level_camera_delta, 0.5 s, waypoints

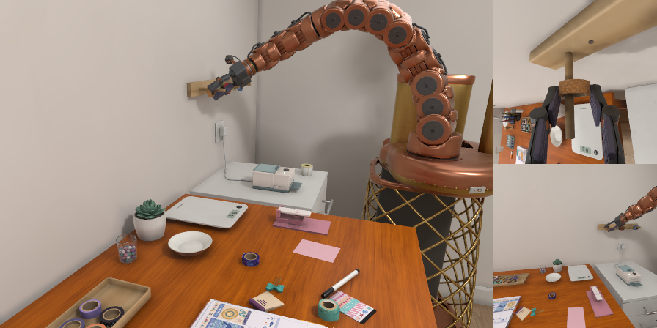R -110 125 1290, -80 54 -24, 24 67 70, 37. Camera 474, 0 29 96, 100 -1 0

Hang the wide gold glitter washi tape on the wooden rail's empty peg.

R500500500500500500521
